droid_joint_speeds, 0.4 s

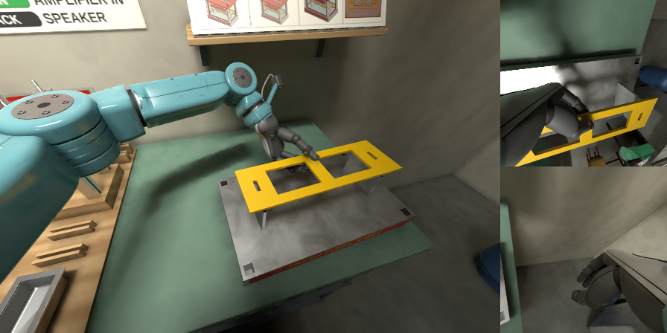R joints 131 87 -81 123 73 -107 67, 440 -455 211, 0 0 -100, 76 -65 0, 18, tips 15 31 124, 21 64 126, 4 63 125. L joints 109 6 -93 63 141 -73 107, 501 -133 139, -55 -83 -9, -3 -9 100, 1, tips 16 -38 124, 21 -53 125, 5 -54 125. Torso joints 168. Base. Head 0 45. Camera 213 0 403, 71 0 -70, 0 -100 0

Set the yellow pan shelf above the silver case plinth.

[0.00, 0.00, 0.00, 0.00, 0.00, 0.00, 0.00, 0.81, 0.000, 0.000, 0.000, 0.000, 0.000, 0.000, 0.000, 0.000, 0.000, -0.04, 0.00, -0.01, 0.00, -0.02, 0.02, -0.02, 1.00, 0.000, 0.000, 0.000, 0.000, 0.000, 0.000, 0.000, 0.000, 0.000, 0.000, 0.000, 0.000, 0.000, 0.00, 0.00]
